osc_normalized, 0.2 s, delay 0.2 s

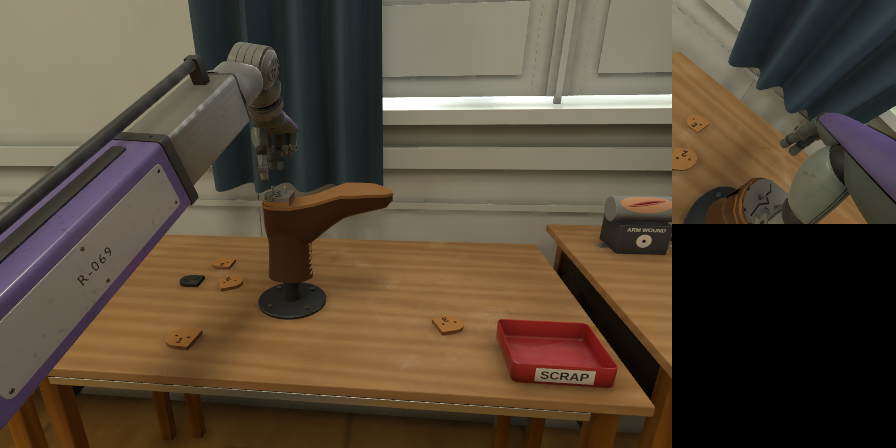R 724 -86 294, 0 0 -100, 100 8 0, 75, tips 15 3 122, 24 92 122, 6 93 123, -8 31 79, -18 32 70. Camera -115 -392 513, 91 19 -36, 19 -98 -2

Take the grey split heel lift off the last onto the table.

[-0.004, -0.007, 0.001, 0.000, 0.000, 0.000, -0.61, 0.000, 0.000, 0.000, 0.000, 0.000, 0.000, 0.000, 0.000, 0.000, 0.000, 0.000, 0.000, 0.000, 0.000, 0.000]
